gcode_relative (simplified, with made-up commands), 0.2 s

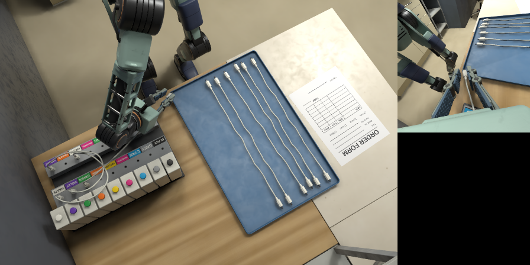R 397 -125 50, -36 69 -62, 89 47 0, 20. Base. Camera 827 -225 1160, -23 12 -96, 45 89 0

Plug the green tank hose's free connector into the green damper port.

G91 G1 X0.9 Y-1.4 Z-8.1 A0.1 B-0.3 C0.0 S20.5
